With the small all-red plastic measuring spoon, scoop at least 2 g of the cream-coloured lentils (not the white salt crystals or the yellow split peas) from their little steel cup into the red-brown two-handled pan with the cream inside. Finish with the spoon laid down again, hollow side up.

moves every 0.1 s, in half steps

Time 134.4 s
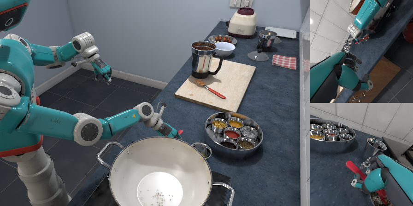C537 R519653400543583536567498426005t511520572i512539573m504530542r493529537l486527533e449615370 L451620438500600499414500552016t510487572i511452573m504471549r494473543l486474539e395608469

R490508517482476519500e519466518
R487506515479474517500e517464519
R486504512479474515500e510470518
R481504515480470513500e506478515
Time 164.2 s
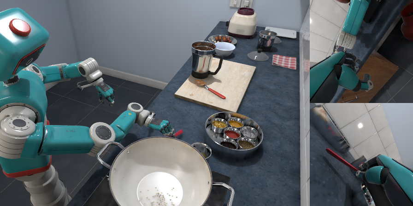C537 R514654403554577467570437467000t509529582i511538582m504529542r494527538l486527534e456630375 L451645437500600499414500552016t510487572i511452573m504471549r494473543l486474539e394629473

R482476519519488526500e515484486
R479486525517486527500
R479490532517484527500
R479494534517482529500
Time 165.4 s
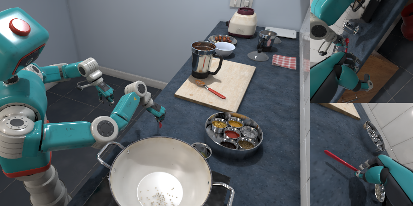C537 R503652422498600507599503484000t509529582i511537582m504529542r494527538l486527534e459623375 L451645437500600499414500552016t510487572i511452573m504471549r494473543l486474539e394629473

R479510497512492534500
R476514493512494534500
R473516492510496535500
R473520492510496535500t503511496i502489496m500501499r500501499l500501500
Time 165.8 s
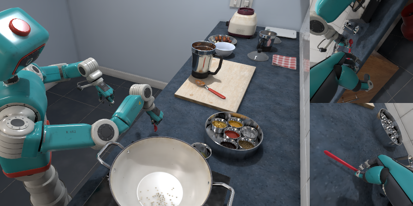C537 R497655421473595515595529489000t509529582i511537582m504529542r494527538l486527534e459624374 L451645437500600499414500552016t510487572i511452573m504471549r494473543l486474539e394629473

R474524494510496535500
R479524497509496529500
R484522500506496523500
R488518503504496516500e499486513
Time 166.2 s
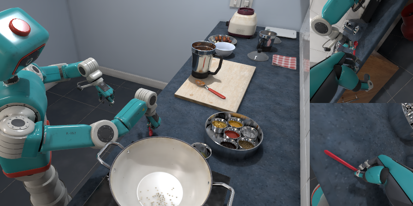C537 R493660422454587519588548494000t510529582i511538583m504530541r494528537l485528534e459625374 L451645437500600499414500552016t510487572i511452573m504471549r494473543l486474539e394629473

R490514502502498510500e500486510
hold
hold
R497498495
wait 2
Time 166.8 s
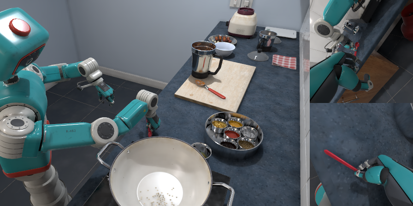C537 R493661423451585519586550495000t510529582i511538583m504530541r494528537l485528534e459624375 L451645437500600499414500552016t510487572i511452573m504471549r494473543l486474539e394629473

Rt501505498i500494498
R497496497t501500500i500499500
Rt500498500i500502500
R497494497t500496500i500504500
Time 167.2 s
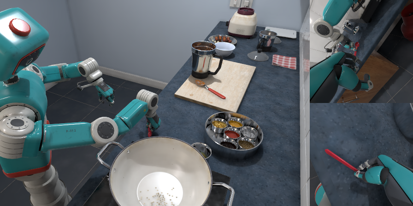C537 R493661423451585519586550495000t510528582i511539583m504530541r494528537l485528534e459623375 L451645437500600499414500552016t510487572i511452573m504471549r494473543l486474539e394629473

R501492496t500487500i500510500m500500501r500500501l500500501e505482503
R507492496501500498500t500481500i500516500m500498503r500498502l501498502
R512486497500500492500i499511500m500499505r500499504l500499502
R509480504497498486500r500499502l500499504
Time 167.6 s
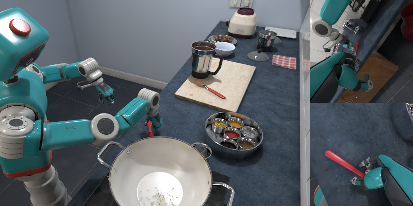C537 R495659423453586519587548495019t510511583i510553583m504529544r494527539l486526536e460620376 L451645437500600499414500552016t510487572i511452573m504471549r494473543l486474539e394629473

R505476513494498477500m500500504r500500502e499478515
R499478521491496469500m500500503r500500503e497480513
R493484522488494466500m500500503r500500501e495482514
R487492524488490466500r500500502e493488514
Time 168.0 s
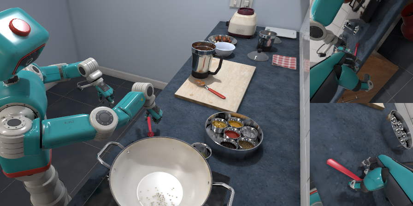C537 R496656427471595512595529495023t509508582i510554583m504529548r494527542l485526539e460617378 L451645437500600499414500552016t510487572i511452573m504471549r494473543l486474539e394629473

R487500522490486465500e495490514
R486504520490484467500e493496514
R488506517493482471500e493502512
R487508515494482475500
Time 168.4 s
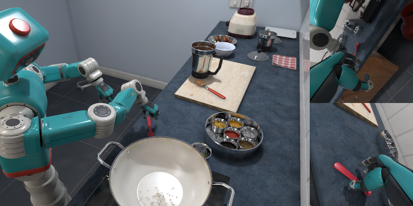C537 R495657432494600503600506505023t510508582i510554583m504529549r494527543l486526539e459616380 L451645437500600499414500552016t510487572i511452573m504471549r494473543l486474539e394629473

R490506511496488482500
R495504503498494490500
R496500499
hold
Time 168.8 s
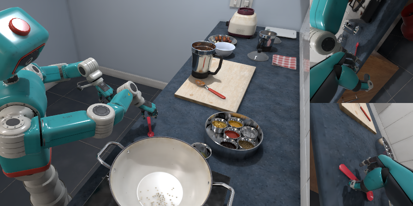C537 R494658434502600500599498511023t510508582i510554583m504529549r494527543l486526539e458617381 L451645437500600499414500552016t510487572i511452573m504471549r494473543l486474539e394629473

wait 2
Ri500501500
Rt500496500i500505500
Rt500491499i500510498
Rt500487498i500513497
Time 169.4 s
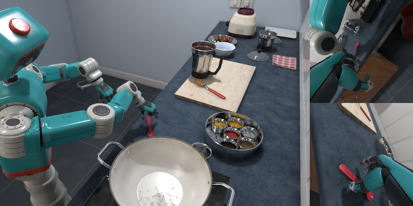C537 R494658434502600500599498511029t509504582i509559583m504529549r494527543l486526539e458617381 L451645437500600499414500552016t510487572i511452573m504471549r494473543l486474539e394629473

Rt501488497i501511497
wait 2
Rt500499500
hold
R497500497t500505497i500492495
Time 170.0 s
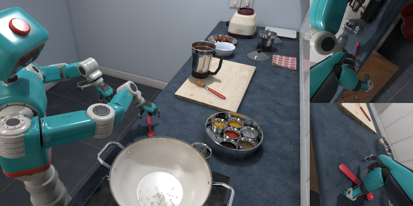C537 R494658434502600500599498511047t510492580i510570580m504529549r494527543l486526539e458617381 L451645437500600499414500552016t510487572i511452573m504471549r494473543l486474539e394629473

R497504497t500512493i500488493
R497506497i500489494
R497506495t500510495i500490497
R495506495t500509498i500491499
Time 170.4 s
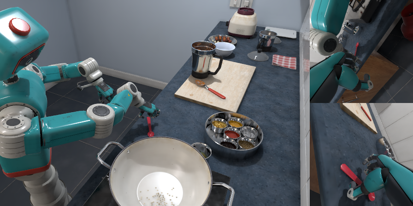C537 R494659435502600500599498511029t510504574i510557573m504529549r494527543l486526539e457617381 L451645437500600499414500552016t510487572i511452573m504471549r494473543l486474539e394629473

R495506497t500508499i500495499
R497506497i500496500
R497506497t500501500
R495506497i500499500
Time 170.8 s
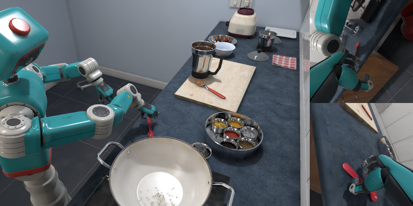C537 R494661435502600500599498511016t510512572i511549573m504529549r494527543l486526539e457618381 L451645437500600499414500552016t510487572i511452573m504471549r494473543l486474539e394629473

R495506497t500501500
R497506497
R497508497
R497508495
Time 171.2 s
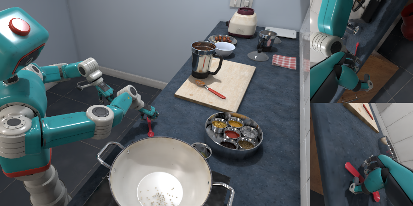C537 R494663435502600500599498511016t510513572i511549573m504529549r494527543l486526539e456619382 L451645437500600499414500552016t510487572i511452573m504471549r494473543l486474539e394629473

R497508495500502500500
R497508495
R497508497
R497508497
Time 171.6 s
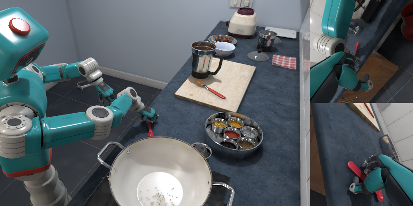C537 R494665435502600500599498510016t510513572i511549573m504529549r494527543l486526539e456620383 L451645437500600499414500552016t510487572i511452573m504471549r494473543l486474539e394629473

R497508495
R497498495
hold
hold
